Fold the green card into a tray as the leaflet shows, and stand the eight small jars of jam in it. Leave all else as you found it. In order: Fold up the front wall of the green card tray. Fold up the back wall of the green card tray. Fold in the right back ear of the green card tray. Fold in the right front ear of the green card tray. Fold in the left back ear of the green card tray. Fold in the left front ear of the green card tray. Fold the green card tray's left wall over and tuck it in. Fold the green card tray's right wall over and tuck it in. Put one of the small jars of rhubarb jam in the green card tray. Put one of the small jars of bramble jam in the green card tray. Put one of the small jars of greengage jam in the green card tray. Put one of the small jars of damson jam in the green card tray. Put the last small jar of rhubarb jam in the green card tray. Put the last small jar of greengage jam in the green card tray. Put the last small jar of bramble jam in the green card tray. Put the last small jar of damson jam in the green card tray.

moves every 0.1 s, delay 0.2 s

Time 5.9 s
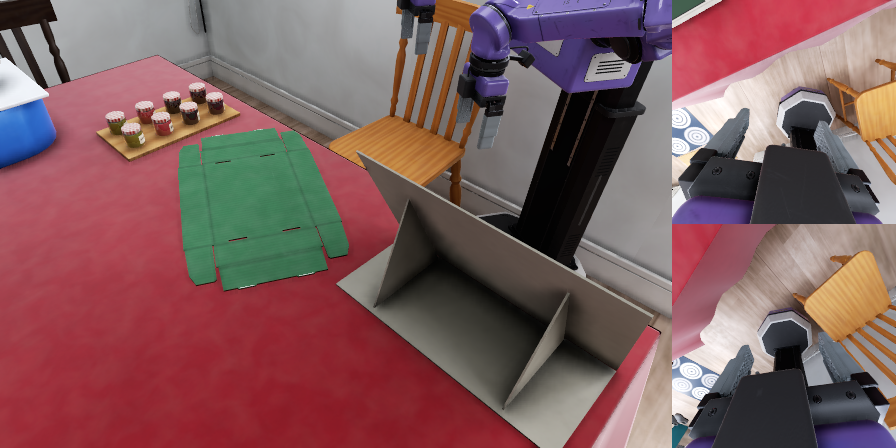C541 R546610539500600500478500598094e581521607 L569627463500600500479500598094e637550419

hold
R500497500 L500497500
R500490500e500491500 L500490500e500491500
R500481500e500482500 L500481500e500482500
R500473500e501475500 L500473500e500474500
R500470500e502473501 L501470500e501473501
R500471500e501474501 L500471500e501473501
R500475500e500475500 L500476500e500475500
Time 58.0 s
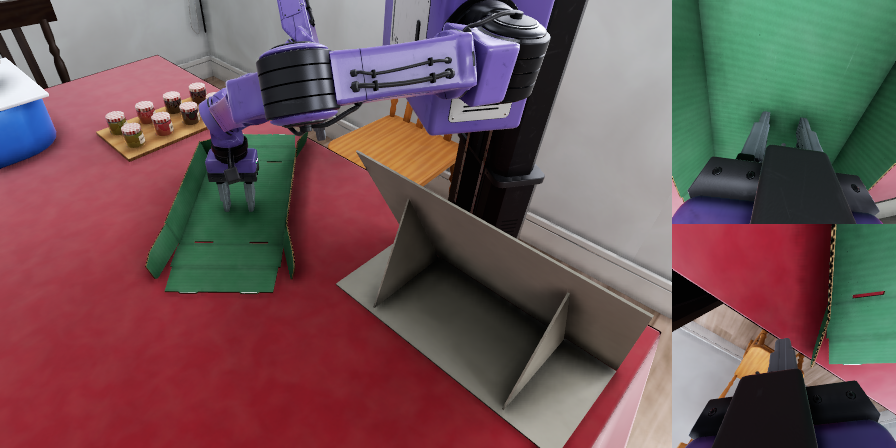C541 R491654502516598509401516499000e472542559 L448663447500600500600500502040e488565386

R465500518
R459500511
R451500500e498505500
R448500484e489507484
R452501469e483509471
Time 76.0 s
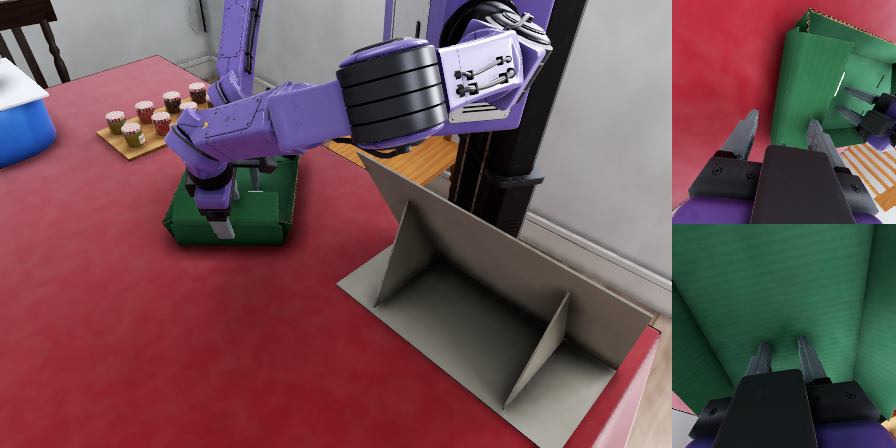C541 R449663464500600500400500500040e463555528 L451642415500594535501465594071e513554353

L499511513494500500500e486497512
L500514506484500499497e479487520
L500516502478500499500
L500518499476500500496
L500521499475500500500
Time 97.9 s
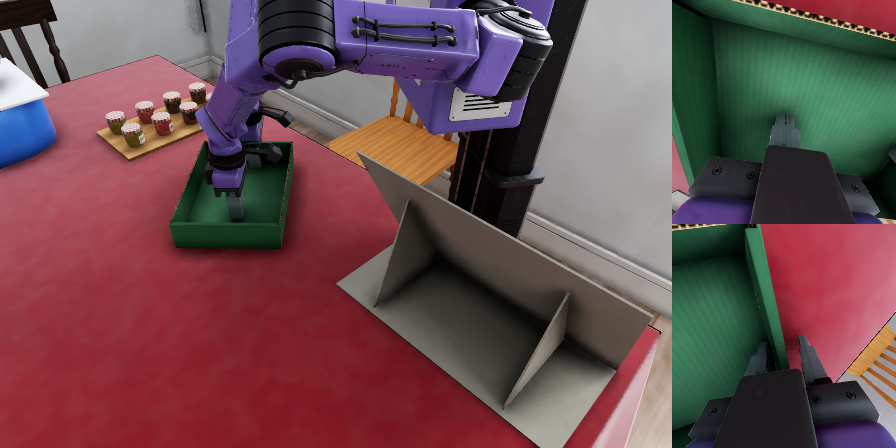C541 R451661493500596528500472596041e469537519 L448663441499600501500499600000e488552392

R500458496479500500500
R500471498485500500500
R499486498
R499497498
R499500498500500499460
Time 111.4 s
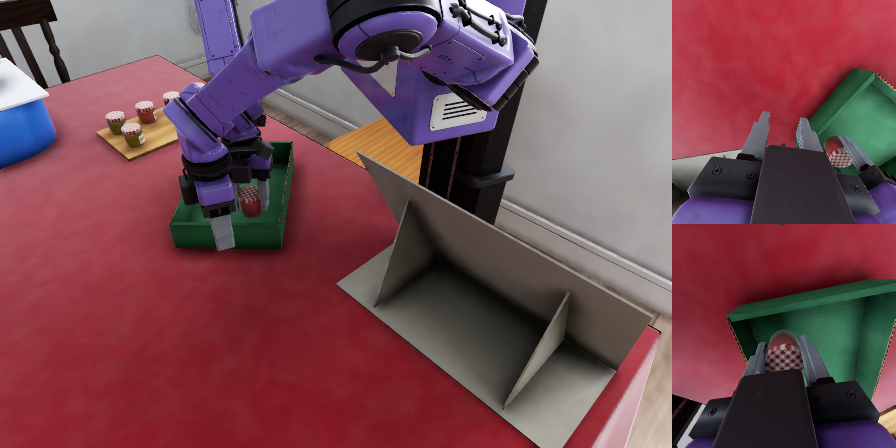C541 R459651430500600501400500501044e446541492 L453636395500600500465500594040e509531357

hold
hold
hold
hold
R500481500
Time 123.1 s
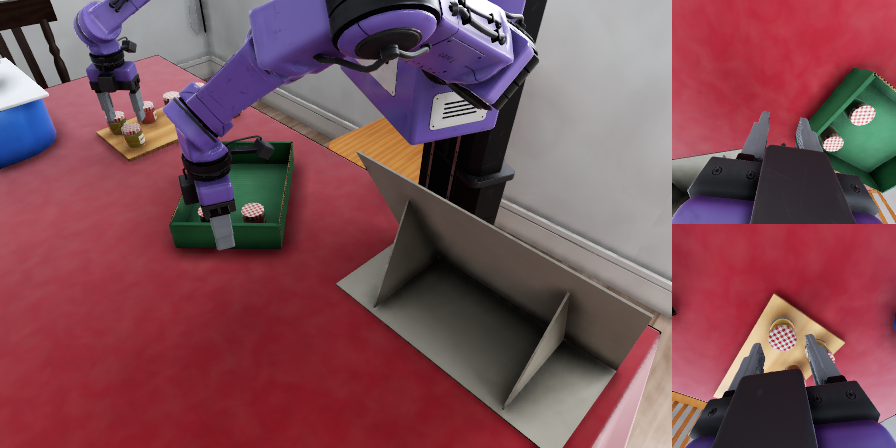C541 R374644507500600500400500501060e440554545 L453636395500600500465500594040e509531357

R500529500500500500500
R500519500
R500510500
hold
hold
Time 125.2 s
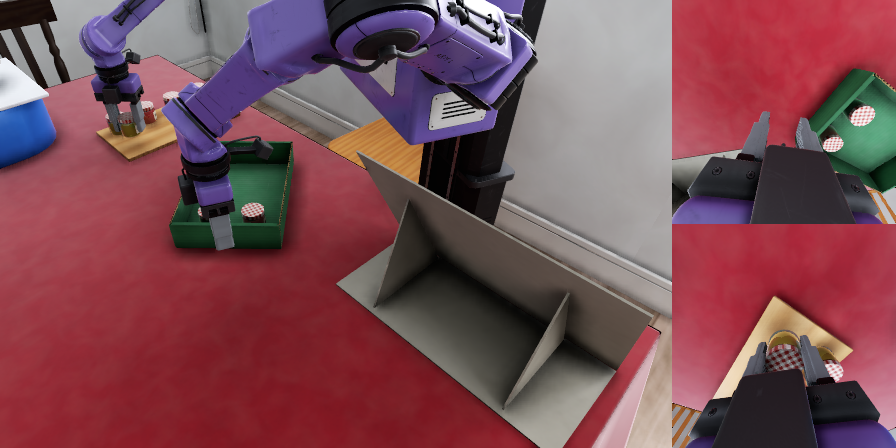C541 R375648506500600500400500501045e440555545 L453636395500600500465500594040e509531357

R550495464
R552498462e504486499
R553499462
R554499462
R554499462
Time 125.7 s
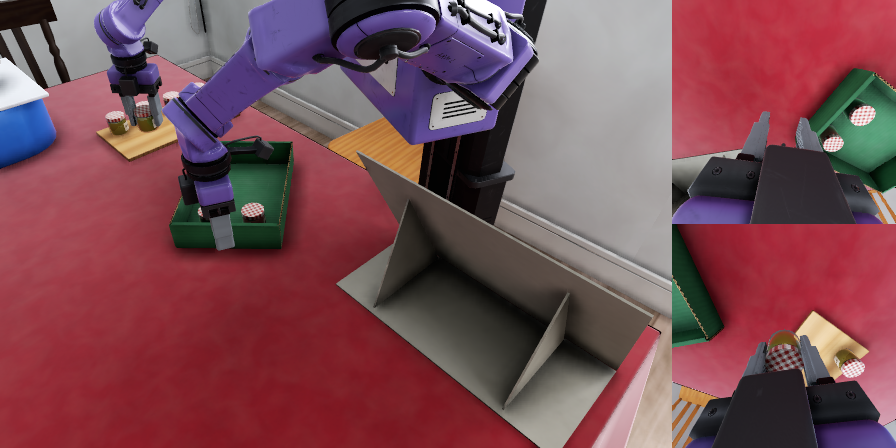C541 R393639493499600500400499501045e444545548 L453636395500600500465500594040e509531357

R553500462
R553500462e498487478
R553500462e498488474
R553499462e498488471
R552499462e499487466
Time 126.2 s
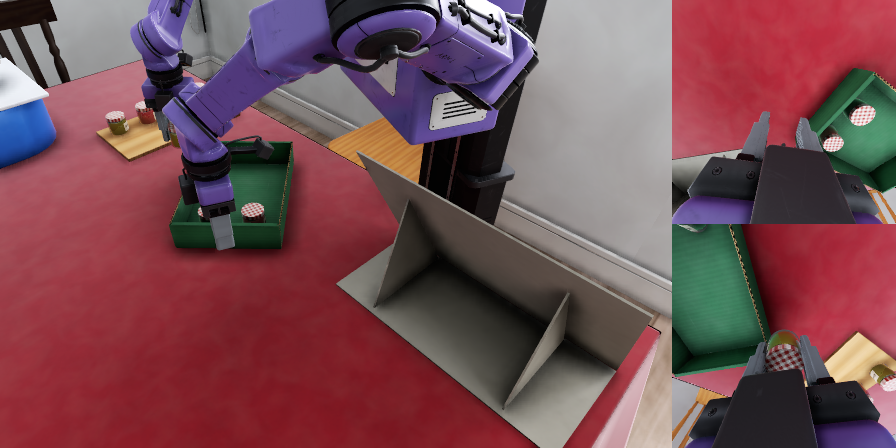C541 R416639476499600500400499501045e444538541 L453636395500600500465500594040e509531357

R552499462e499489463
R552500462
R552500462
R551502463
R545515468e503502454
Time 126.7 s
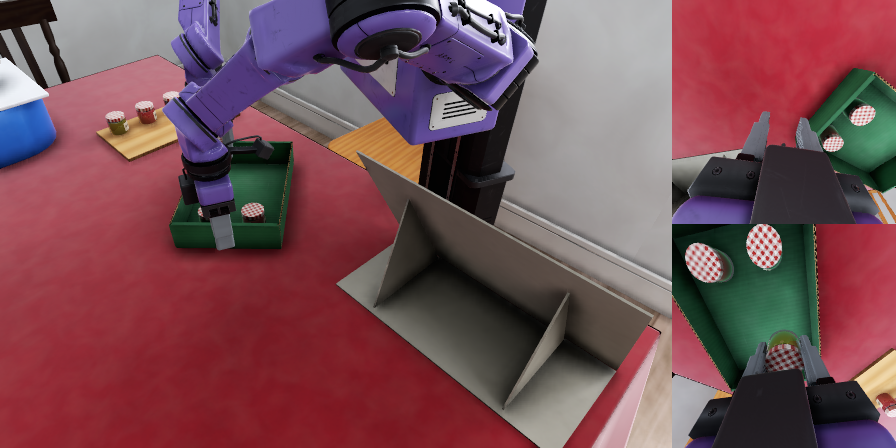C541 R440639459500600501400500501045e443533525 L453636395500600500465500594040e509531357

R536529475e500513455
R522541484e496523463
R510544493e495525471
R502538498e495523481
R500529501499500500515e496518488
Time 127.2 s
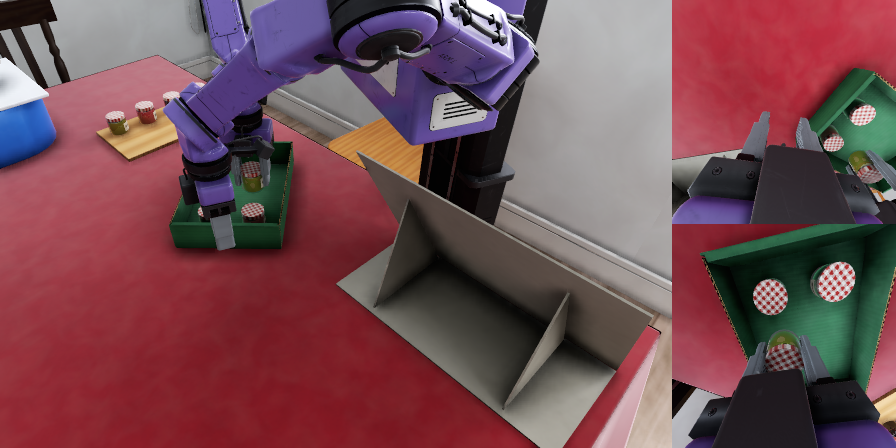C541 R458647446500600501400500501045e444534505 L453636395500600500465500594040e509531357

R499516500
R500507501
hold
hold
hold
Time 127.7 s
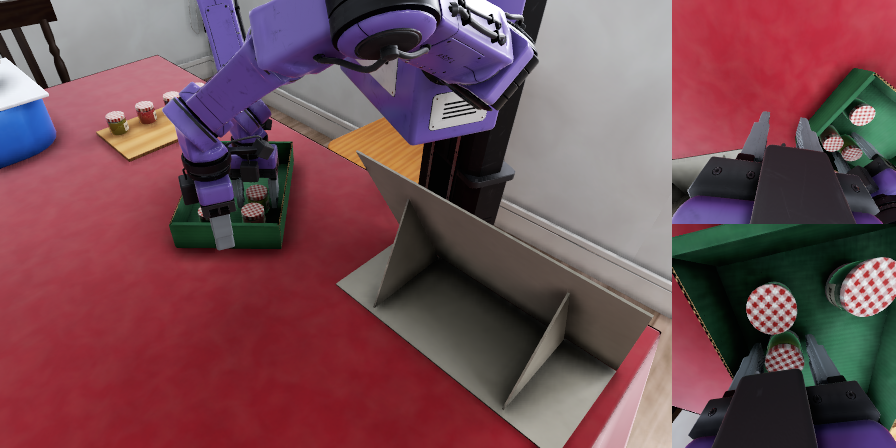C541 R459659446500600500400500501060e443541499 L453636395500600500465500594040e509531357

R500480500
R499461502
R494452514e505470535
R489458529e504473547
R482473545e501483557
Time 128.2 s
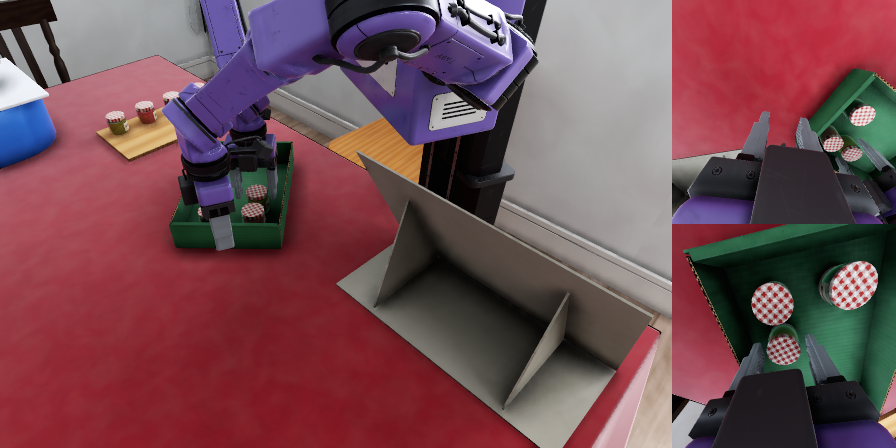C541 R458651446500600500400500501060e444537502 L453636395500600500465500594040e509531357

R477487556e502491561
R475496561e504498563
R475499563e508502565
R475499563e513505566
R475500563e518508566
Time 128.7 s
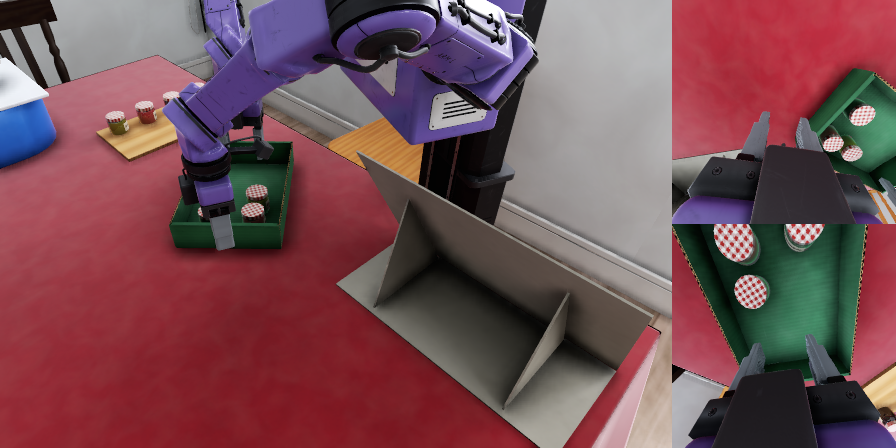C541 R449642467500600499400500501060e445530526 L453636395500600500465500594040e509531357

R475500563e523512565
R475500564e528515563
R475500564e532519559
R475500563e536521556
R476500563e538523549
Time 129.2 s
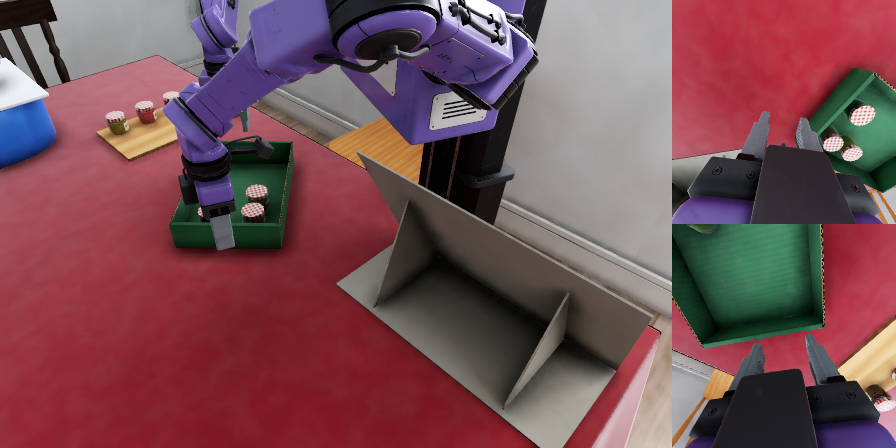C541 R438641495500600499400500501060e454534557 L453636395500600500465500594040e509531357

R476500563
R477501562e530500522
R476501562e520477502
R475500563e511462487
R474498563e506465483
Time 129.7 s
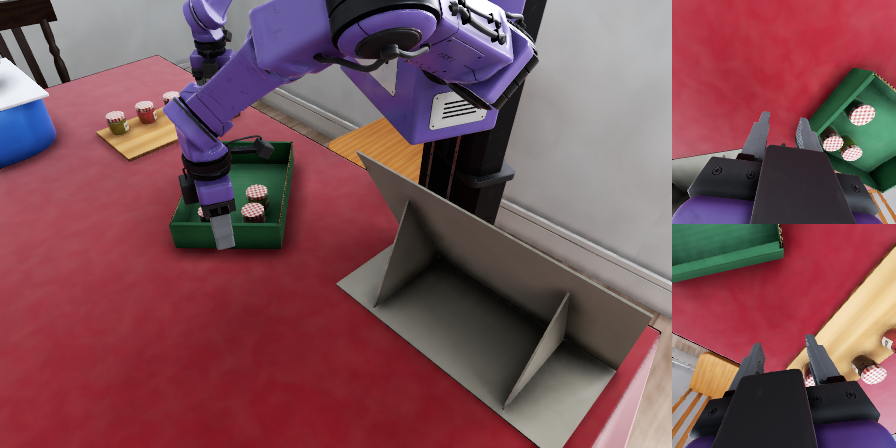C541 R427641522500600498400500501060e470542578 L453636395500600500465500594040e509531357

R477497557e502475486
R481498548e500485490
R488499531e499493494
hold
hold
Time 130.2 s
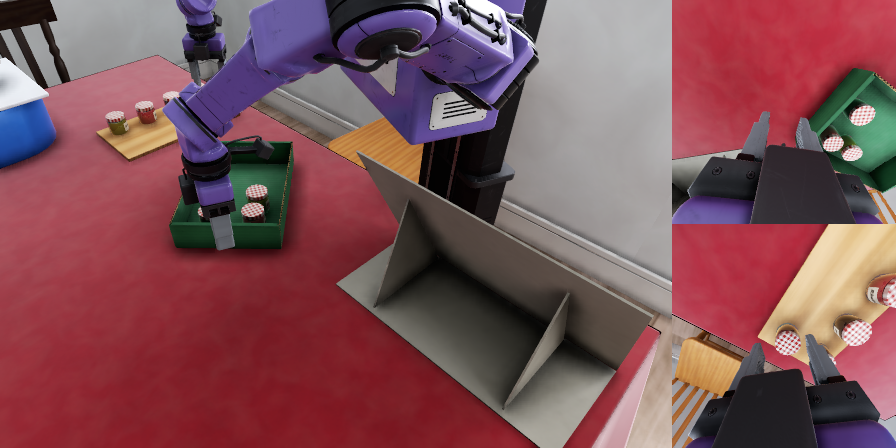C541 R417641547500600499400500501060e473529573 L453636395500600500465500594040e509531357

hold
hold
R500512501e491502496
R500525503e483505492
R500534503e475507487
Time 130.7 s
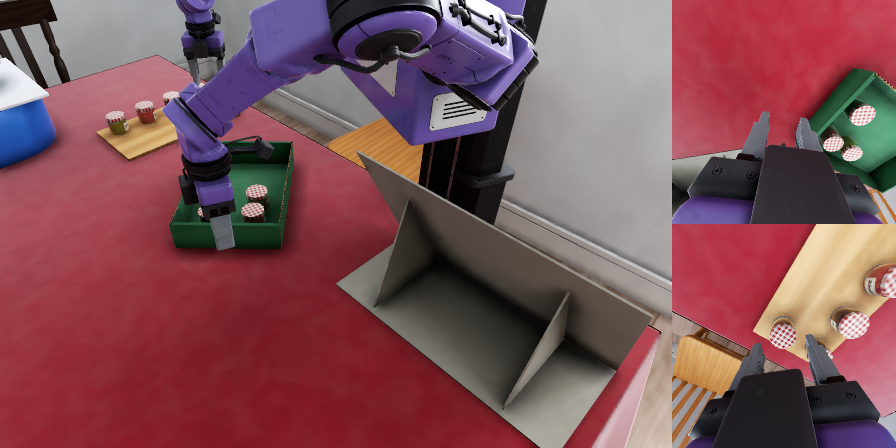C541 R416641549500600500400500501060e473529572 L453636395500600500465500594040e509531357

R500536501e476510488
R500531500
R501525500
R501514500
hold
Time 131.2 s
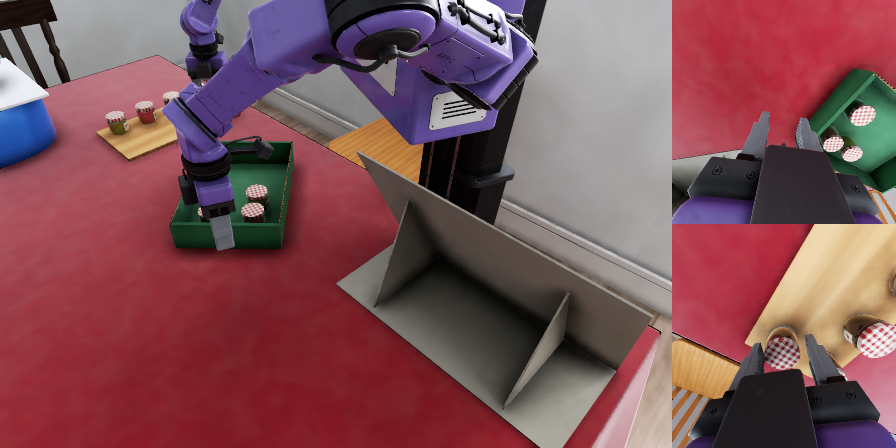C541 R416655550500600500400500501060e464532568 L453636395500600500465500594040e509531357

R500501500
R500500500500500500460
R500500500500500500460
R500500500500500500460
R500500500500500500490
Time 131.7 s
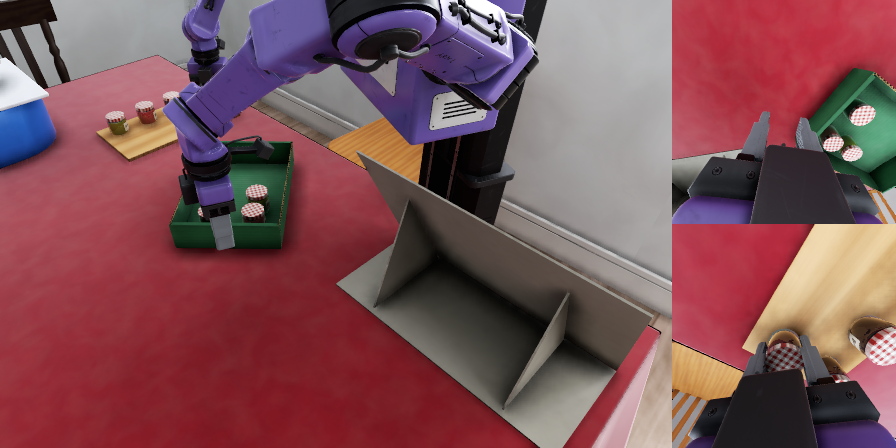C541 R416657550500600500400500501045e462535568 L453636395500600500465500594040e509531357

R500500500500500500490
R500500500500500500490
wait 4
R500481500
R500462498
R502449488e519462486
R506451475e515462479
R510467458e504469472
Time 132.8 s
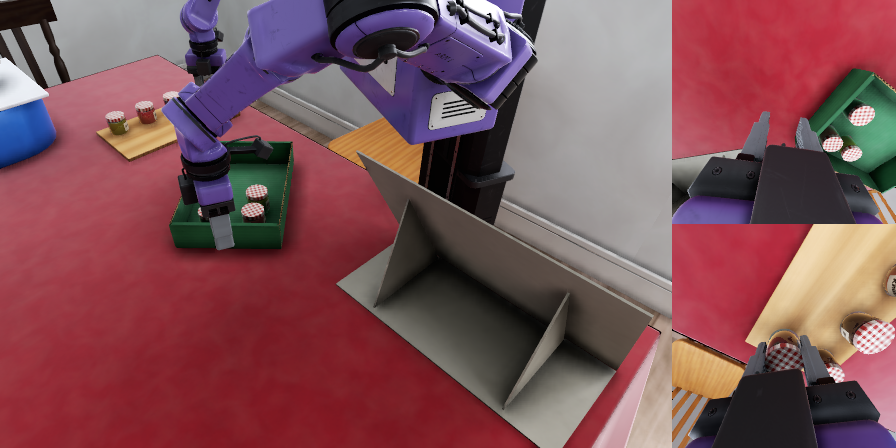C541 R416650549500600500400500501045e465531568 L453636395500600500465500594040e509531357

R511483445e493479469
R513496438e485485465
R513499437e483488462
R514500436e484490459
R514499436e485492457
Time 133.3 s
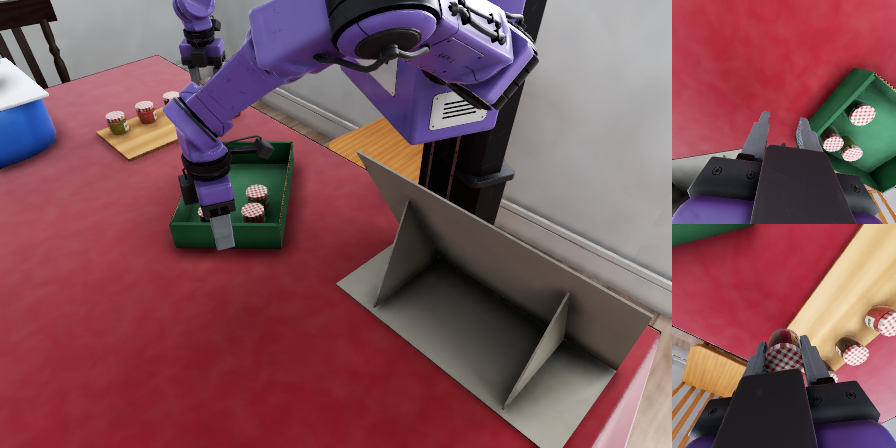C541 R420639529500600501400500501045e466518555 L453636395500600500465500594040e509531357

R514499435e487494456
R514499436e489495455
R514500436e491497454
R514500436e492499454
R514500435e494502455
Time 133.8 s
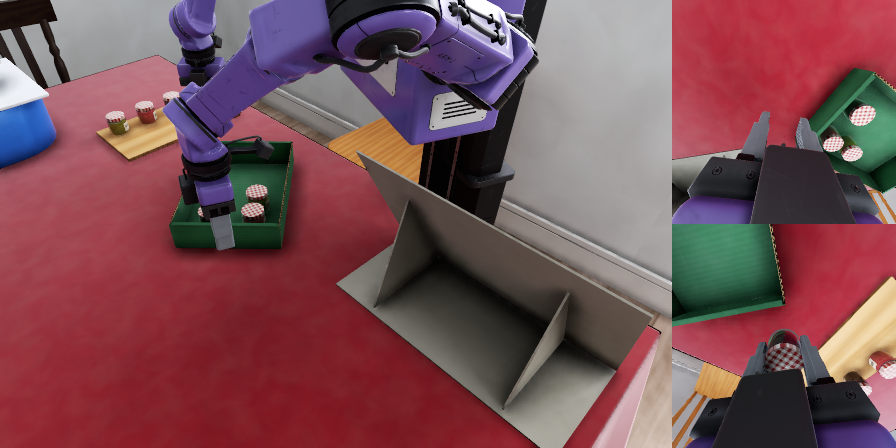C541 R426639501500600501400500501045e459514535 L453636395500600500465500594040e509531357

R514499435e496503456
R513499435e498505456
R513499436e500506457
R513500436e501509458
R513502437e502512458
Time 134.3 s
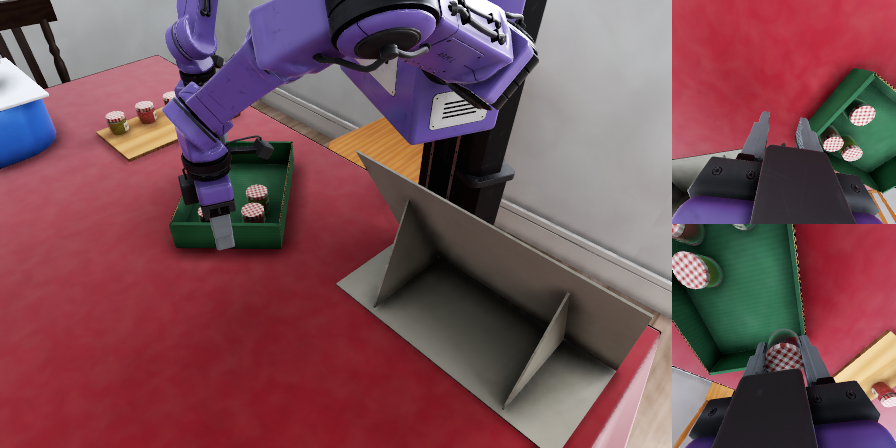C541 R432639472500600501400500501045e457514514 L453636395500600500465500594040e509531357

R512514444e499519457
R510528454e495527459
R506540471e489532467
R502544487e488532475
R500539497e490527482
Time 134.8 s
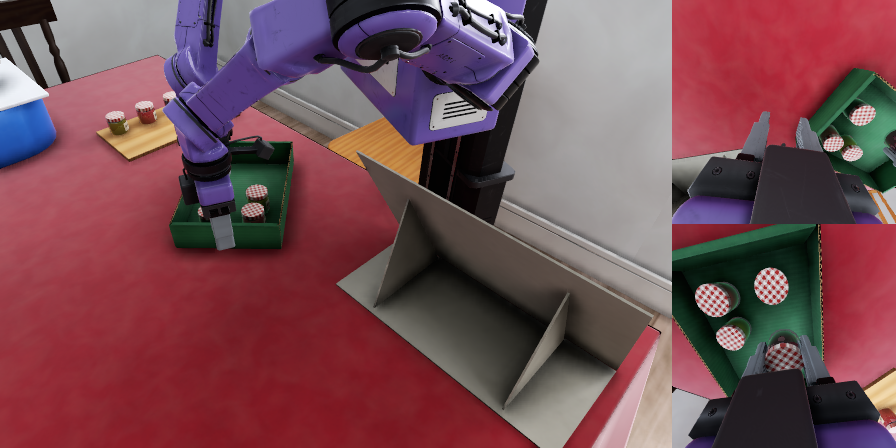C541 R437644449500600501400500501045e457521495 L453636395500600500465500594040e509531357

R499530500499500501515e494520487
R500517500
hold
hold
hold
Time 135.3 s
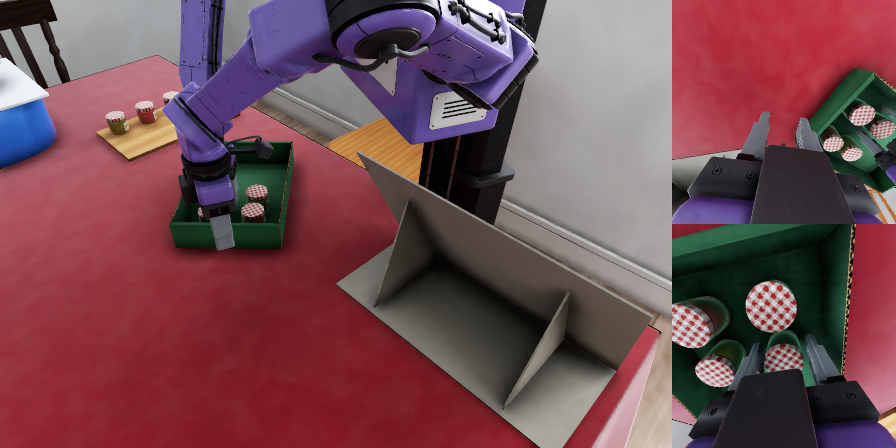C541 R438659446500600500400500501060e453532487 L453636395500600500465500594040e509531357

hold
R500480501
R498461502
R491451512
R483457525
R473472539
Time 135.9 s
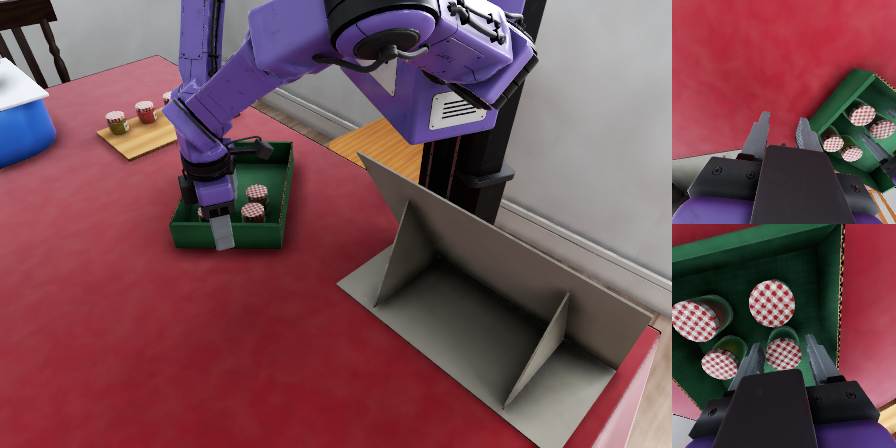C541 R437654446499600500400499501060e454528489 L453636395500600500465500594040e509531357

R465487548501500499500
R462496553
R461499555
R462499555
R462499555e492508545
